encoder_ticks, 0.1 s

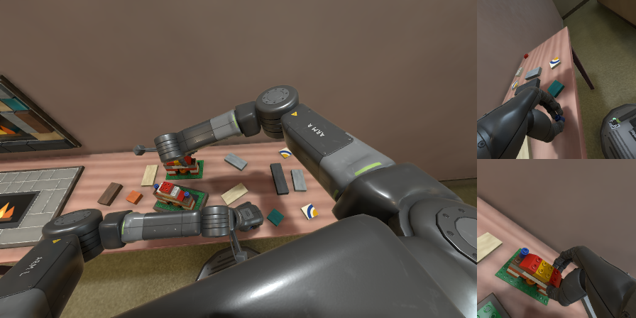R joints 80 4 -107 80 -134 77 -74, 512 36 102, -1 1 -100, 96 -28 -1, 30, tips 15 23 124, 23 68 125, 7 68 125, -10 43 56, -22 41 51. L joints 51 14 -102 114 30 -55 29, 197 -119 37, 0 0 -100, -15 99 0, 8, tips 15 -36 123, 23 -59 125, 6 -59 125, -10 -43 56, -22 -42 51. Torso joints 381. Base. Head -20 54. Camera 62 -25 663, 55 -20 -81, -34 -94 0
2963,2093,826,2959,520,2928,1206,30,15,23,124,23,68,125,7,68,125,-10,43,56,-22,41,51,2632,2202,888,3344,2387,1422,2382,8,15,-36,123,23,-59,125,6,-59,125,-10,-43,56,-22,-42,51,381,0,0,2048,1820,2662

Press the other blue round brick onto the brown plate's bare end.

2981,2102,837,2981,533,2943,1202,39,15,18,124,23,74,125,7,75,125,-10,42,57,-21,41,52,2667,2222,914,3376,2414,1395,2412,0,15,-41,121,23,-55,124,6,-56,123,-10,-43,55,-21,-42,51,381,0,0,2048,1820,2662
